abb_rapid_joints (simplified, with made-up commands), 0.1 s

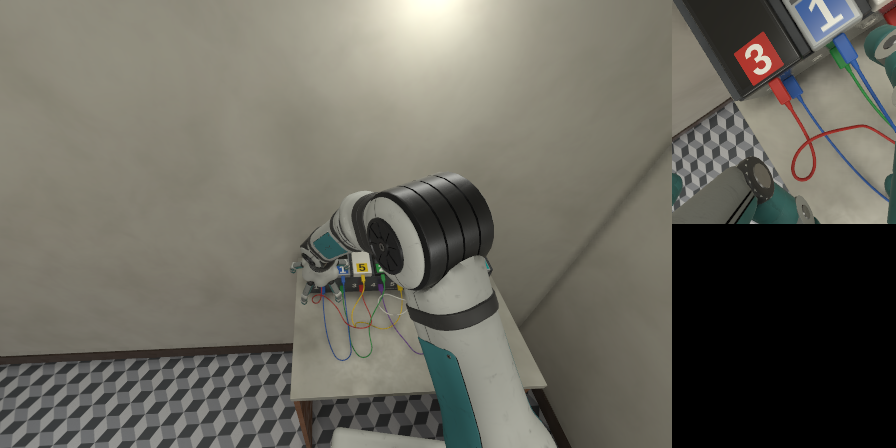R joints -34 35 108 155 -18 46, 578 308 172, 36 8 -93, -91 -17 -37, 114, tips 0 28 100, 80 -26 147, 49 67 147, -49 68 147, -80 -26 147. Torso joints 790. Base. Camera 25 199 921, 72 8 -69, 11 -99 0
MoveAbsJ [-33.9,35.0,107.5,154.7,-18.4,45.7], v10, fine, tool0;
g_MoveTo 113.9;
Set_thumb [0.0,27.8,99.9];
Set_index [80.1,-26.2,146.8];
Set_middle [48.9,67.5,146.7];
Set_ring [-48.8,67.9,146.7];
Set_little [-79.9,-26.0,146.7];
Set_torso [790.5];
Set_base [0.0,0.0,0.0];

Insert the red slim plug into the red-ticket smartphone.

MoveAbsJ [-34.7,31.1,111.7,152.9,-17.6,48.5], v200, fine, tool0;
g_MoveTo 113.6;
Set_thumb [0.0,27.8,100.7];
Set_index [80.1,-26.2,146.9];
Set_middle [48.6,67.3,146.6];
Set_ring [-48.8,68.3,146.8];
Set_little [-79.7,-26.4,146.9];
